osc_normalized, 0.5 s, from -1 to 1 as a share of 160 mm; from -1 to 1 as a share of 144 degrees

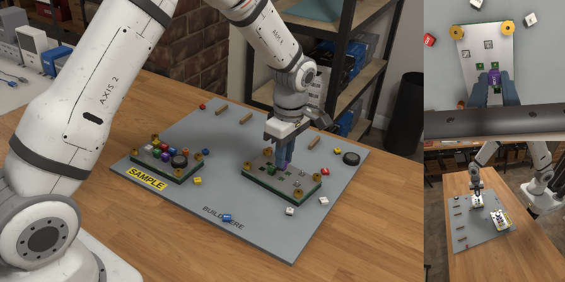R 593 -106 941, 2 0 -100, -100 8 -1, 18. Base. Camera -94 -450 1508, 64 52 -57, 63 -78 0

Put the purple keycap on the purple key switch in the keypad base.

[-0.001, -0.001, -0.155, 0.000, 0.000, 0.000, 0.86, 0.000, 0.000, 0.000]
